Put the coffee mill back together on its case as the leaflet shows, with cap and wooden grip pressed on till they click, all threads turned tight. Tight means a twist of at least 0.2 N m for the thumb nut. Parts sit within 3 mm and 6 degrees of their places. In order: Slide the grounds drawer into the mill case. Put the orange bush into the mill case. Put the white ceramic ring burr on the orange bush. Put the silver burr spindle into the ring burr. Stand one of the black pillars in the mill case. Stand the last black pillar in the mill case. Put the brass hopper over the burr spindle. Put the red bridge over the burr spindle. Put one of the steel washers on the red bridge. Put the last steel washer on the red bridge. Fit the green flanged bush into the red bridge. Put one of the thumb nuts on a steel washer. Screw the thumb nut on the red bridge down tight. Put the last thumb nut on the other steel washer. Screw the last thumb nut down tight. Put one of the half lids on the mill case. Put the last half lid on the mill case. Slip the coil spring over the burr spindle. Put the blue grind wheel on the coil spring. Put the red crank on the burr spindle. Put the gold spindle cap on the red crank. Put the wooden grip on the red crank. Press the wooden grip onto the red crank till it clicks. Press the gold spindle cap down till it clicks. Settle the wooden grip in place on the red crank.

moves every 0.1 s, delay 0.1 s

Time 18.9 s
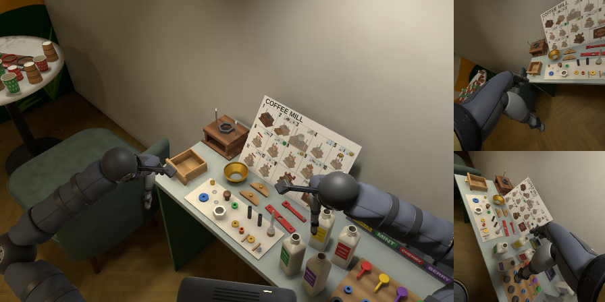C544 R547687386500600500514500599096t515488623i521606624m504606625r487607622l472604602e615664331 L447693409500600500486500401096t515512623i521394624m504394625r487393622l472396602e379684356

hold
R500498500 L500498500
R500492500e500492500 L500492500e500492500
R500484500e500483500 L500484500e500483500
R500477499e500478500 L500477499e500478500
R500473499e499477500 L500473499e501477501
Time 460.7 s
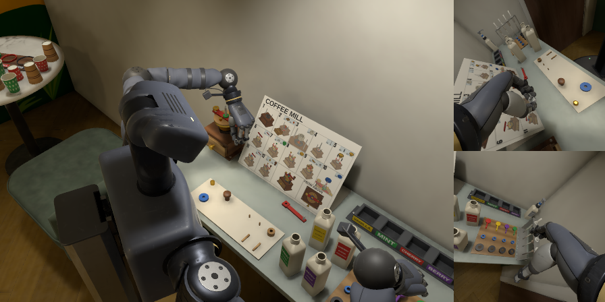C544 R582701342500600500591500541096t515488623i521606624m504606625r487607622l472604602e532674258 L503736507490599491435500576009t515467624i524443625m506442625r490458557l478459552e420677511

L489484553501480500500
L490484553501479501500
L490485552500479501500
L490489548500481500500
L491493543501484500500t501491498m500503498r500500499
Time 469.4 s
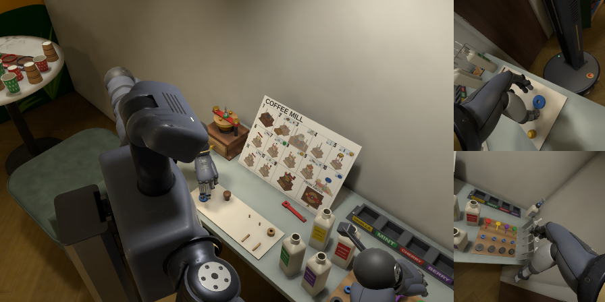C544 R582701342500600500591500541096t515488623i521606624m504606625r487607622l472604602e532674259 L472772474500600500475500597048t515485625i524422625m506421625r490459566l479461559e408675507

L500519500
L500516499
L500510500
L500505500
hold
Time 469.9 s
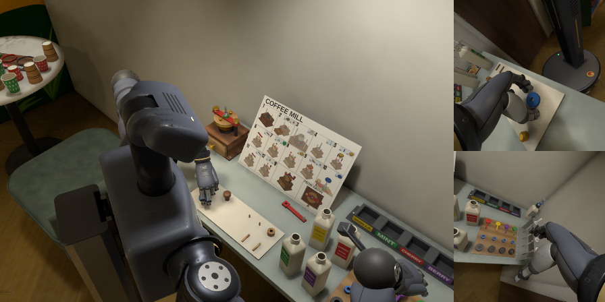C544 R582701342500600500591500541096t515488623i521606624m504606625r487607622l472604602e532674259 L472780473500600500475500597048t515485625i524422625m506421625r490459566l479461559e413679508

hold
Lt501495500i500504500m500504500
Lt501494500m500505500
Li500504500m500505500
Lt500495500i500504500m500505500
Lt500495500i500504500m500505500
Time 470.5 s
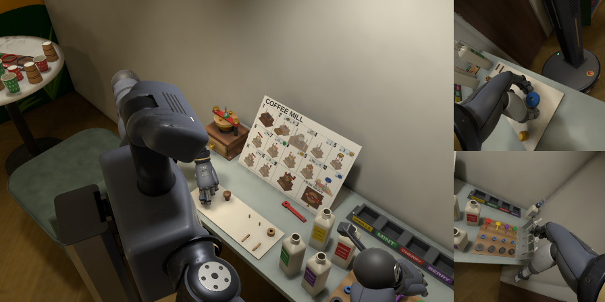C544 R582701342500600500591500541096t515488623i521606624m504606625r487607622l472604602e532674259 L472780474500600500475500597042t515483625i524426625m506426625r490459566l479461559e413679508

Lt500495500i500504501m500505500
Lt500494500i500504501m501505500
Lt500493499i500505500m501505500
Lt500493500i500507500m500505500
Lt500497499i500503499m500501499
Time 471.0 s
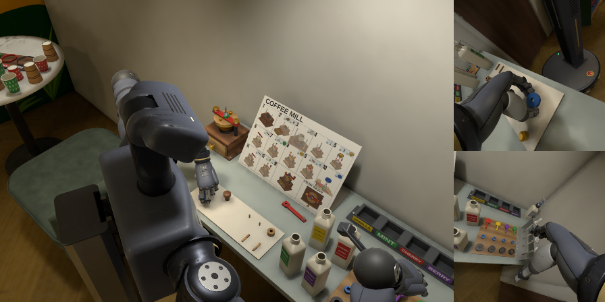C544 R582701342500600500591500541096t515488623i521606624m504606625r487607622l472604602e532674259 L472780474500600500475500597032t515480625i524432626m507433626r490459566l479461559e413679508

Lt501490498i499505498m499503498r500500499
Lt501483496i498507498m500506497r500500497l500500497
Lt502479495i498509498m500508497l501500497
Lr500500497
Lr500500497l501499498
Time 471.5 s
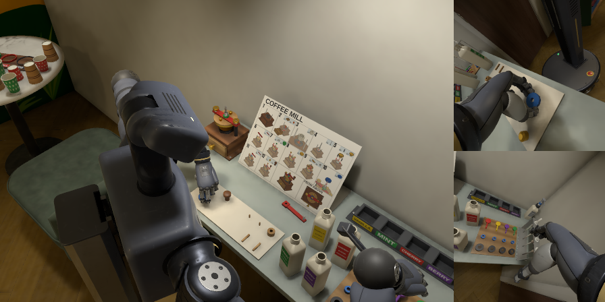C544 R582701342500600500591500541096t515488623i521606624m504606625r487607622l472604602e532674259 L472780474500600500475500597030t515478624i524433626m506434625r490459563l479461557e413679508

Li499510497l500500498
Lr500500497l500500498
L500500500r500500497l500500498
L500497500
L500494500r500499497l500499498
L501488502500499500500
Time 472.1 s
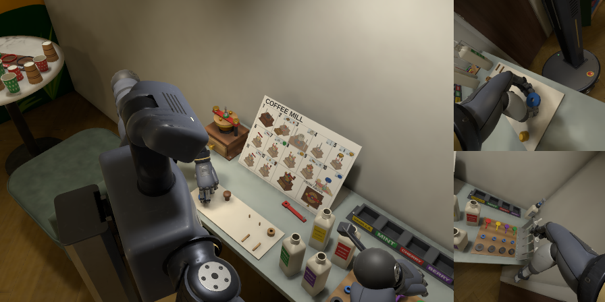C544 R582701342500600500591500541096t515488623i521606624m504606625r487607622l472604602e532674259 L472780474500600500475500597029t515478624i524433626m507434625r490460559l479460553e412679508

L502482506500497500500
L504475515500493500500r499499499l500499499
L507470525500488500500
L509466534500483500500
L511465541500480500500r500499499
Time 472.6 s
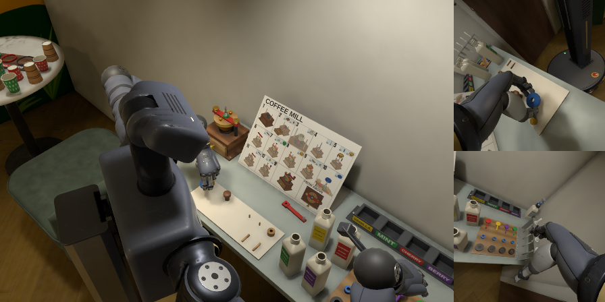C544 R582701342500600500591500541096t515488623i521606624m504606625r487607622l472604602e532674259 L475767481500600500462500592029t515478624i524433626m507434625r490458556l478459551e406673506

L512466543500479500500e484493492
L513467544500479500500
L513468545500478500500
L512469545500478500500
L512470545500478500500
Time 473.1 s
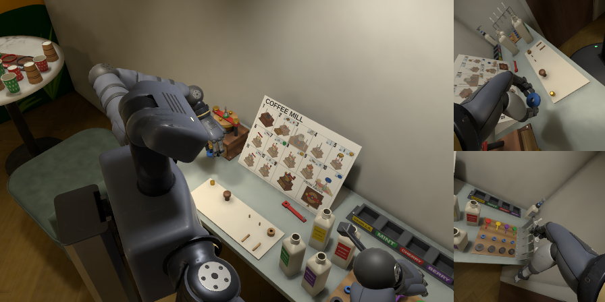C544 R582701342500600500591500541096t515488623i521606624m504606625r487607622l472604602e532674258 L481749505500600500429500570029t515478624i524433626m507434625r490457556l478458551e399669501

L513470546500478500500
L513471547500478500500
L514472547501477500500
L514473547501477500500
L513475546501478500500
